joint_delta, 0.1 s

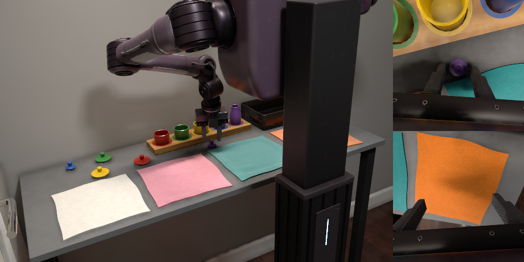R joints 19 106 -44 139 -60 -6 116, 260 -342 154, 0 5 -100, 22 -97 -5, 110. L joints 69 23 -104 103 -66 -33 146, 387 25 38, 19 -6 -98, -34 -94 -1, 42. Torso joints 800. Base. Camera -757 625 646, 83 -39 -41, -45 -89 -7

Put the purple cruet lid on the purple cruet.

L494498495491512492490496 B500500500
